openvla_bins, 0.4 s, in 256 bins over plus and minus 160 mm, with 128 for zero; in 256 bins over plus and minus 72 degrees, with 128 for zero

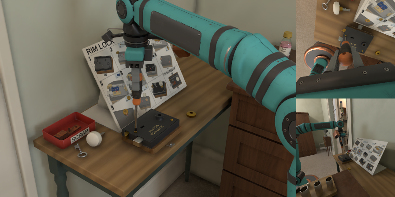R -33 -45 1084, -1 87 49, 8 -49 87, 31. Base. Camera 725, 1 -87 -50

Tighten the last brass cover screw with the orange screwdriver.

128 125 127 129 101 113 1 128 128 128
